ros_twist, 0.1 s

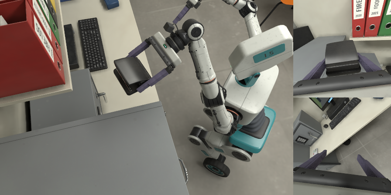R 576 -249 206, 33 62 -71, 15 -77 -61, 128. L 430 440 665, 45 81 -37, 87 -49 0, 114. Camera 125 818 1472, 24 -37 -90, -86 -52 -2

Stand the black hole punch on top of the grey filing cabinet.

right_twist: {linear: {x: 0.000, y: 0.000, z: 0.000}, angular: {x: 0.00, y: 0.00, z: 0.00}}
right_gripper: {position: 0.128}
left_twist: {linear: {x: -0.098, y: 0.211, z: 0.009}, angular: {x: -0.01, y: 0.01, z: 0.13}}
left_gripper: {position: 0.104}
